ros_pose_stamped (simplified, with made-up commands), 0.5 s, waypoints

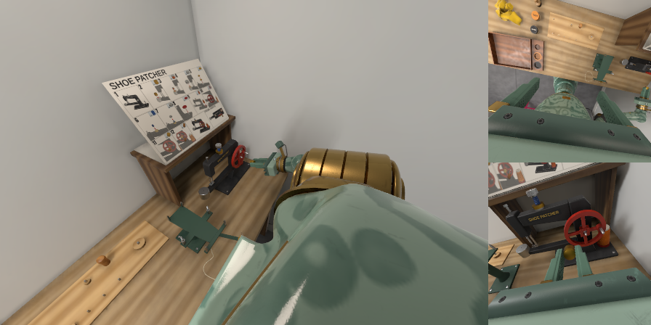R 321 -574 953, 93 0 -36, 0 -100 -2, 22. L 410 38 1367, 0 0 -100, 0 -100 0, 110. Base. Head -60 42. Camera 86 -73 1450, 37 -64 -67, -87 -50 0
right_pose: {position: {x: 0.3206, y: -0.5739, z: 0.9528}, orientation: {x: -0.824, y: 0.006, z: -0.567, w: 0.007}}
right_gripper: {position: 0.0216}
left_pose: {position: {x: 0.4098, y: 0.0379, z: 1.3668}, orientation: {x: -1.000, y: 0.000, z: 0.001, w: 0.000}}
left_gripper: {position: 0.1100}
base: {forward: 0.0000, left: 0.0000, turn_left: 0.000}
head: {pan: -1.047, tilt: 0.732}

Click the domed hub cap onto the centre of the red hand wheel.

right_pose: {position: {x: 0.3554, y: -0.6148, z: 0.9278}, orientation: {x: -0.725, y: 0.008, z: -0.689, w: 0.006}}
right_gripper: {position: 0.0107}
left_pose: {position: {x: 0.4098, y: 0.0381, z: 1.3668}, orientation: {x: -1.000, y: 0.000, z: 0.001, w: 0.000}}
base: {forward: -0.0001, left: 0.0000, turn_left: 0.000}
